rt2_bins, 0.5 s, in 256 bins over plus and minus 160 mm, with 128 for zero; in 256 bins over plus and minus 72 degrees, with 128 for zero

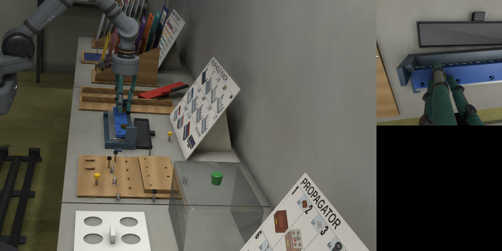R 537 162 62, 0 -1 -100, 63 -77 1, 33. Base. Camera 394 -1759 742, 19 92 -35, 98 -16 12

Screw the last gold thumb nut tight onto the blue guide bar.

0 128 128 128 128 129 232 190 128 128 128
